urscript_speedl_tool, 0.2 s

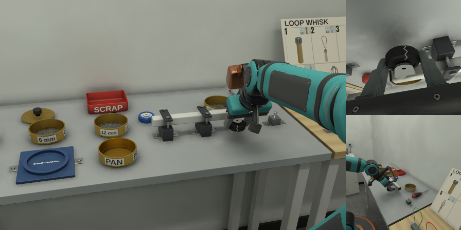R 193 519 965, -14 83 54, -97 0 -25, 49. Camera 576, 1 46 89, 100 -2 0

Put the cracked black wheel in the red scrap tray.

speedl(in_tool([-0.001, 0.000, 0.000, 0.00, 0.00, 0.00]), a=5)
rq_move(167)
